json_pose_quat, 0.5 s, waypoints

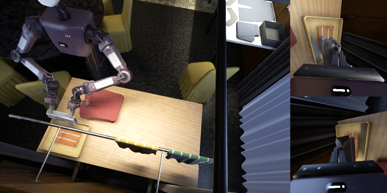R 529 -81 1047, 75 -2 -66, -66 0 -75, 4. L 529 75 1046, 74 -18 -65, 66 0 75, 3. Base. Camera 850 658 2265, -45 -6 -89, -21 98 4
{"right": {"position": [0.529, -0.081, 1.047], "rotation": [0.284, -0.642, 0.648, -0.296], "gripper": 0.004}, "left": {"position": [0.529, 0.075, 1.046], "rotation": [0.346, 0.668, 0.617, 0.232], "gripper": 0.003}, "base": [0.000, 0.000, 0.000]}

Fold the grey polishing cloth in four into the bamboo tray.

{"right": {"position": [0.607, -0.069, 1.022], "rotation": [0.295, -0.640, 0.643, -0.301], "gripper": 0.000}, "left": {"position": [0.607, 0.087, 1.022], "rotation": [0.350, 0.663, 0.616, 0.242], "gripper": 0.000}}
